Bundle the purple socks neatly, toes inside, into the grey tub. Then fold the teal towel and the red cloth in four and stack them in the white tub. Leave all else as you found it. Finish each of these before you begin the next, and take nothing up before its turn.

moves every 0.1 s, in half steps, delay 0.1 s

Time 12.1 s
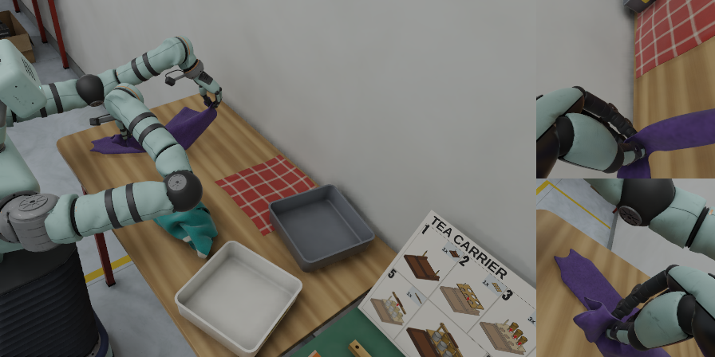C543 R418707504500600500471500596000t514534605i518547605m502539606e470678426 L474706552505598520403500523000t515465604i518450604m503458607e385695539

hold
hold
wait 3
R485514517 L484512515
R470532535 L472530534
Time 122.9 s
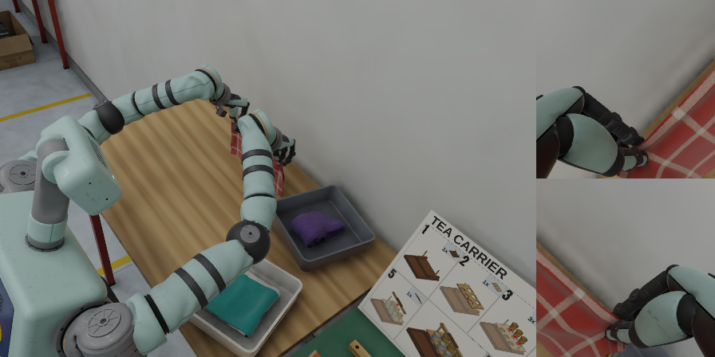C543 R529702486508599507578490562000t513533606i520543606m503542605e508681395 L498702525508599506422510438000t513471605i519459605m503459605e408691503

hold
hold
hold
hold
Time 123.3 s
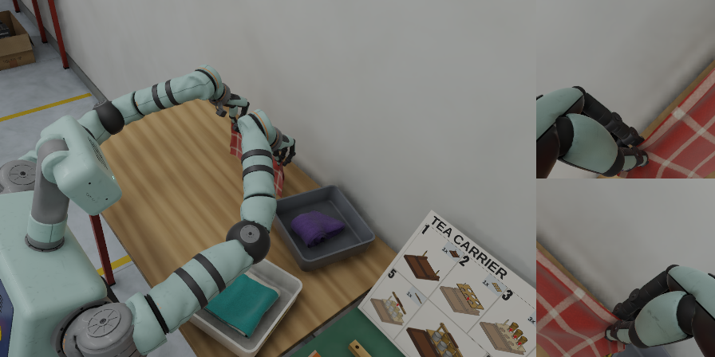C543 R529702486508599507578490562000t513533606i520543606m503542605e508681395 L498702525508599506422510438000t513471605i519459605m503459605e408692503

hold
hold
hold
hold
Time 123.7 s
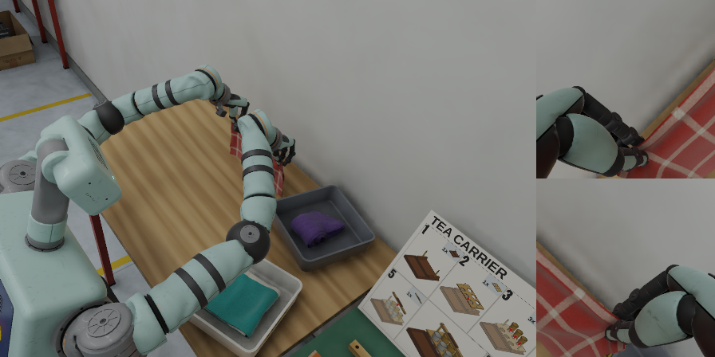C543 R529702486508599507578490562000t513533606i520543606m503542605e508681395 L498702525508599506422510438000t513471605i519459605m503459605e408692503

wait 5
R478520479e516508485 L477520481
R455542460 L454542461503500500500
R442552450504500495500 L441552452505500496500
R435554447508500493500 L435554447506500492500
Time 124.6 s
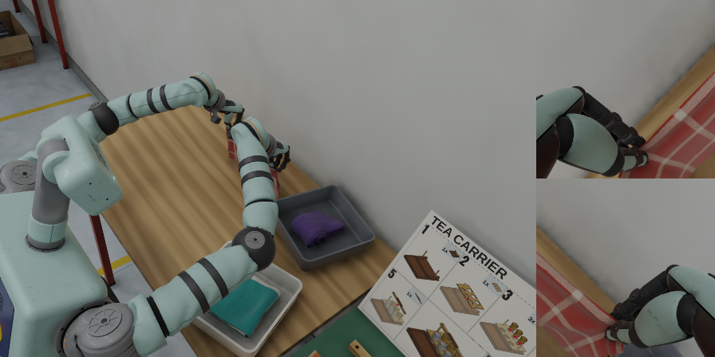C543 R525708482509599507578489562000t513533606i520543606m503542605e512682391 L493708521508599507422511438000t513471605i519459605m503460605e402695506

R430554444510500490500 L431556445509500487500
R431552442512500484500 L430554444512500484500
R431552442513502482500 L430552444512500484500
R431552445512502484500 L433550446512500484500
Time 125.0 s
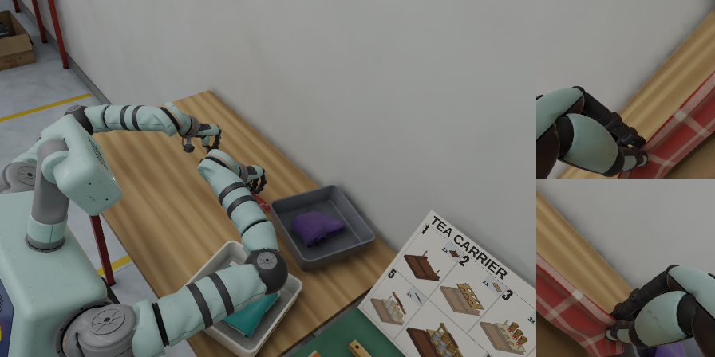C543 R510720471518597515576476561000t513533606i520543606m503542605e518688383 L479720510518597515424524439000t513471605i519459605m503460605e383703509

R441546452509500487500 L441546452511500485500
R451542459507500490500 L451540459507500490500
R460538466504500495500 L460536466
R470532473 L470532473
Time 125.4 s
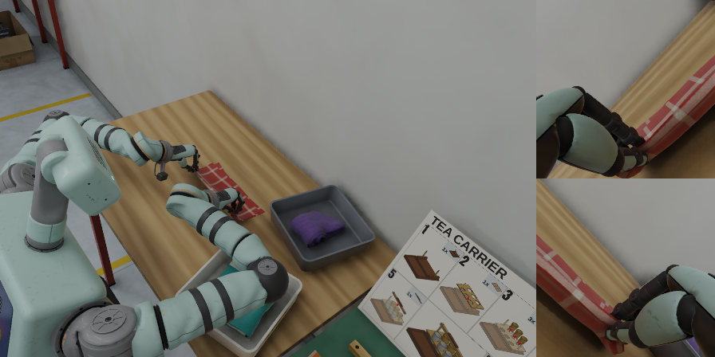C543 R498730461529593523573463558000t513533606i520543606m503542605e519693382 L466730500529593523428537442000t513471605i519459605m503460605e369708509

R483518485 L483518485
R493504492 L495504494500500500500
hold
hold
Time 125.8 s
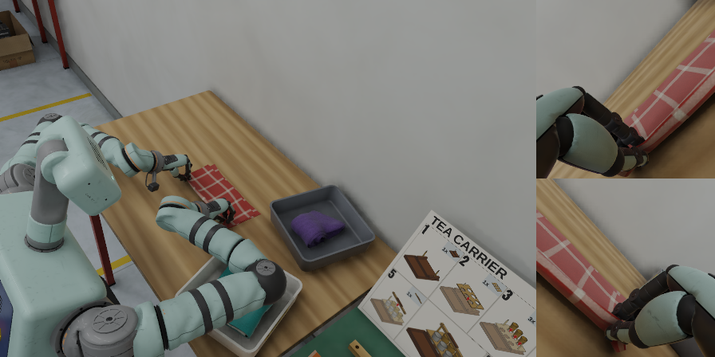C543 R494735458529593524573462558000t513533606i520543606m503542605e518696383 L462735497529593523428538442000t513471605i519459605m503460605e366710508

hold
hold
hold
R501496496
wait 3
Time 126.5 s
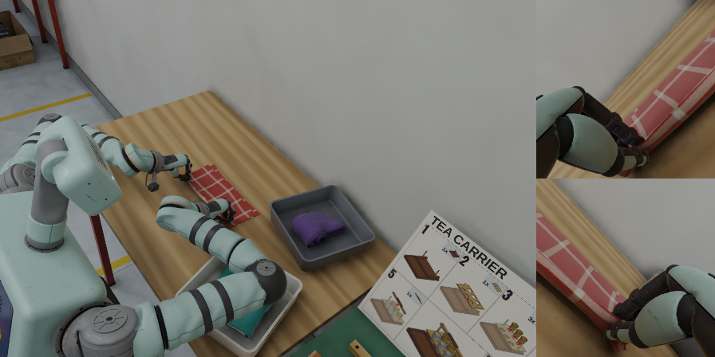C543 R494735458529593523573463558000t513533606i520543606m503542605e519696383 L462735497529593523428537442000t513471605i519459605m503460605e366710508

Rt501513495i497492497m501499499 Lt500486496i498507497m501501499
Rt500498499i498506501m500511501 Lt500500499i499493501m500488501
Rt500481500i499519501m500521501 Lt499516499i499476501m500477501
Rt500474499i500525499m500524500 Lt500521499i499471501m500476500
Lt500520499i499478499
Ri500512498m500511499 Lt500511499i499488498m500489499
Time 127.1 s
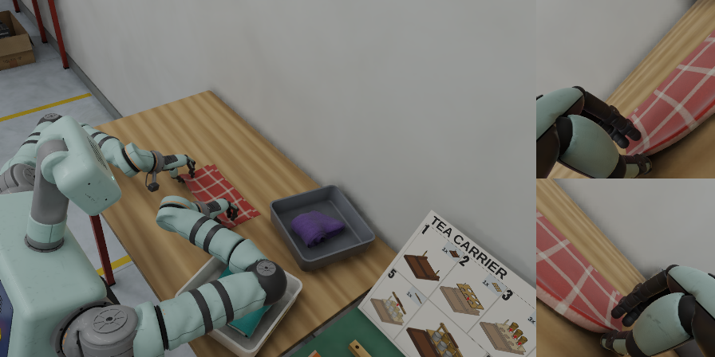C543 R494735457529593523573463558027t513520605i518559607m503560606e519696383 L462735497529593523428537442028t513482605i518442607m503440606e366710508

hold
Rt500496500m500503500 Lt500505500
hold
Lt500505500
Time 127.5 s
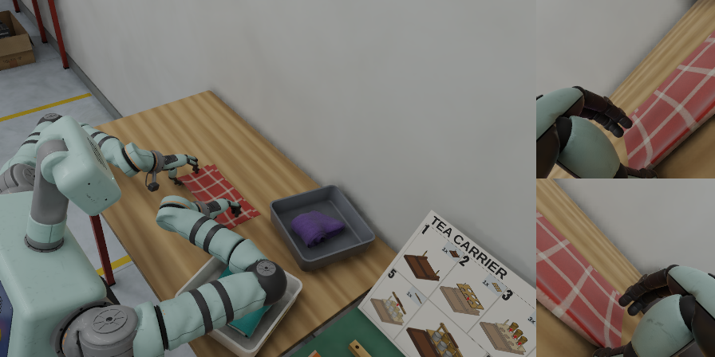C543 R494735457529593523573463558049t513509604i518571605m503571605e519696383 L462735497529593523428537442048t513490604i517430605m503429605e366710508

Rt499497500
Rt499496500 Lt500505500
R500494497 L500494497t499506501
R500488497 L502488501
R500476497 L503480502
R500462497t500501500 L506468502t500499500
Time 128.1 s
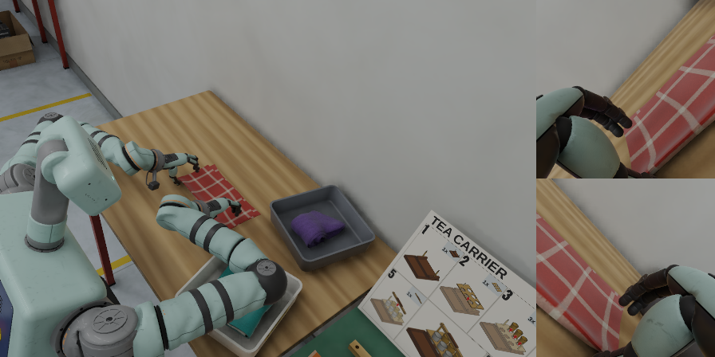C543 R494733457529593523573463558052t512506604i518571605m503571605e519696383 L463734497529593523428537442054t512496605i517430605m503429605e366710508

R496456502500494500500 L505454504t501497500e509472504
R495458511496484499500t500502500 L501442508502502501500t501496500
R495468516493470500500 L494438515499514504500
R496484519489456502500 L483438523497534510500
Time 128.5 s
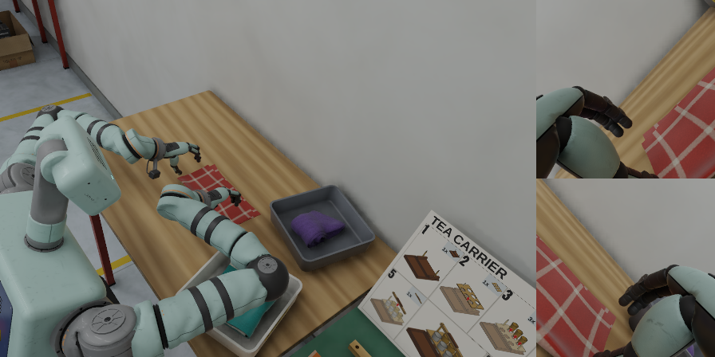C543 R493725459527593523567464565051t512507604i518571605m503571605e519691382 L463724499529593523426537444051t513493605i517430605m503429605e367704509

R495492521486446502500 L474438528497546515500
R493496522486444502500 L468436531497552518500
R494498525486444502500e511506478 L466434532497554518500
R495500526486444502500 L467434535495552516500
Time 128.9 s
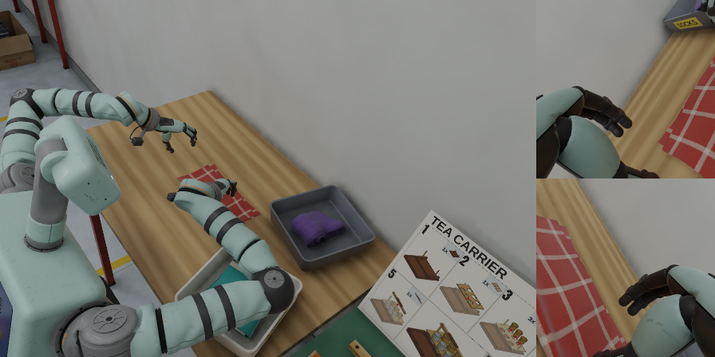C543 R492724465517596521537474589051t512507604i518571605m503571605e522693376 L457711506523597512407525472050t513492605i517430605m503429605e355690506

R494500528488444503500 L467436535494552515500
R494500528488444503500 L467436535495552516500
R494500528486444502500 L470442528497548515500
R494500525486444502500 L476454519498540513500
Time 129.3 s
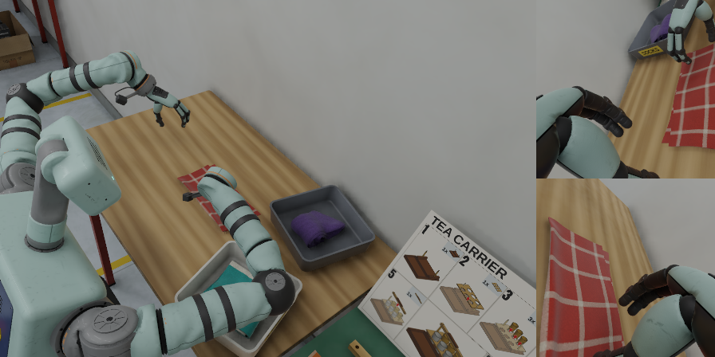C543 R490725471508599515497485599051t512508604i518571605m503571605e522693375 L450697514514599501401514509050t513492605i517430605m503429605e354685505

R492502524486446502500 L483470513498526509500
R493502522486446502500 L492486504499512504500
R493504522486446502500
R495506524489450502500
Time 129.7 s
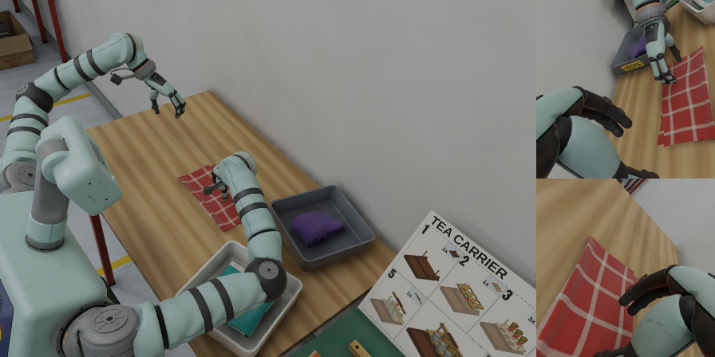C543 R489726477502600505457496590051t512508604i518571605m503571605e518694383 L447692516509600498404509525050t513492605i517430605m503429605e359685507

R492520524492462501500
R490542527
R492550521
R497540508501500498500
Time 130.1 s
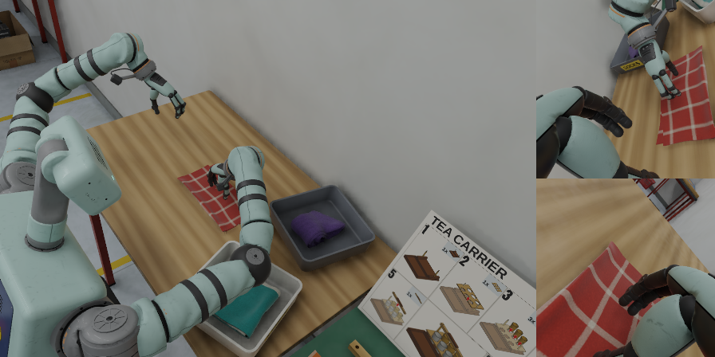C543 R487733483499600500438500578051t512508604i518571605m503571605e511698394 L447692516509600498404509525050t513492605i517430605m503429605e359685507

R500522497
R500506497
R500502497
Rt501501500
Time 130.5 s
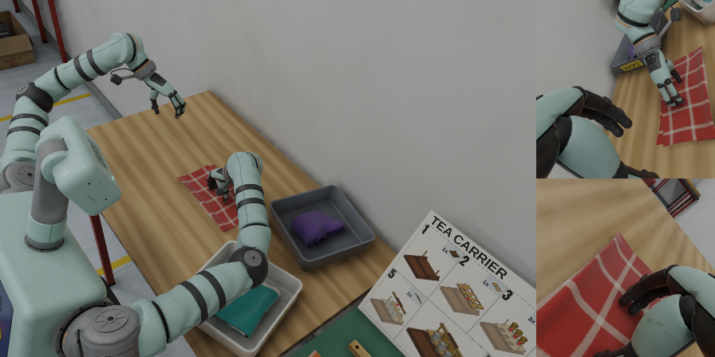C543 R487737484500600501438500578051t512507604i518571605m503571605e509702395 L447692516509600498404509525050t513492605i517430605m503429605e359685507

hold
R501500496t501506500i500494500m500495500 L501498498
R502500494
R503500492
R504500491t500505500i500495500m500495500
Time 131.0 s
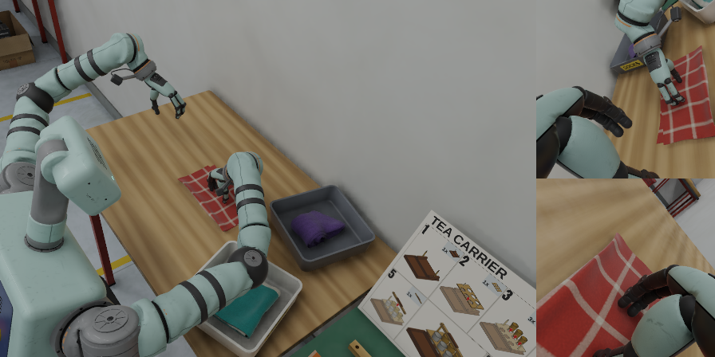C543 R487737484500600501438500578045t513510604i518567605m503568605e510702395 L447693516509600498404509525050t513492605i517430605m503429605e360685507

R504500491t500505500i500495500
R503500492m500496500
R503500492t500504500i500496500m500496500
R504500491t500504500i500496500m500496500
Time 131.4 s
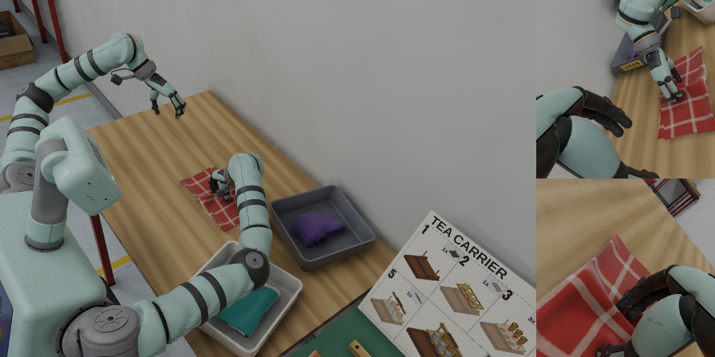C543 R488737483500600500438500578036t512514604i518562605m503563605e510702394 L447692516509600498404509525050t513492605i517430605m503429605e360685507

R504500491t500504500i500496500m500496500
R503500492t500503500i500496500m500496500
R503500492t500503500i500496500m500496500
R504500491t500503500i500496500m500496500
